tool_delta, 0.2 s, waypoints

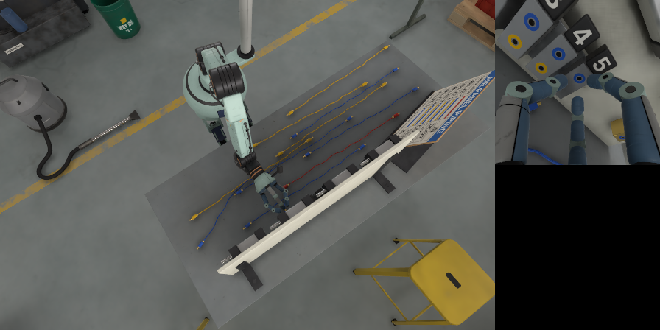R 42 1125 262, 58 10 -81, -73 -38 -57, 29, tips 0 -23 146, 20 11 147, -19 11 147. Base. Camera 2083, -8 93 36, 100 8 0

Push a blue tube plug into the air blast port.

R501514465500500500501t500500500i501500500m500500500
